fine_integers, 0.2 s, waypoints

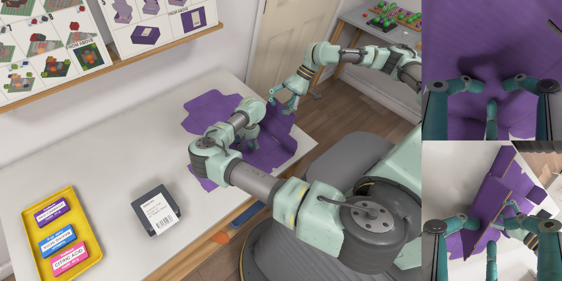R 472 -134 937, 1 53 -85, 0 85 53, 44, tips 0 -30 132, 26 15 132, -26 15 132. L 498 0 801, 10 -14 -99, 50 86 -7, 37, tips 0 27 129, 20 -12 129, -25 -15 132. Base. Camera 115 497 1624, 46 -37 -80, -60 -80 2
47161,-13383,93720,93,30161,8565,4365,0,-2983,13233,2598,1465,13245,-2597,1464,13245,49825,-7,80104,7793,29027,-1675,3660,0,2684,12883,1956,-1151,12860,-2546,-1463,13228,0,0,0

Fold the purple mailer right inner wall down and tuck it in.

47198,-12417,93591,109,30540,7198,4330,0,-2929,13236,2606,1490,13231,-2607,1490,13231,49583,-106,79298,7836,29062,-1851,4233,0,2881,13246,2459,-1460,13228,-2493,-1495,13249,1,1,-1
